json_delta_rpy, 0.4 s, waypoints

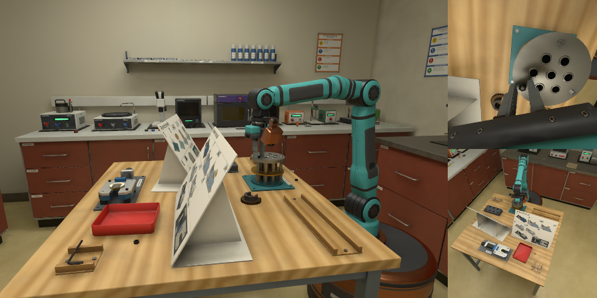R 606 341 985, 0 0 -100, -79 -61 0, 21. Base. Camera 587 1414 1262, 15 -96 -23, -99 -15 0

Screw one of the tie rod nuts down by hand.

{"arm": {"position": {"x": 0.1, "y": 0.4, "z": -0.1}, "rotation": {"roll": 0.0, "pitch": 0.1, "yaw": 35.4}, "grip": 0.00}, "base": {"forward": -0.2, "left": -0.1, "turn_left": 0.0}}
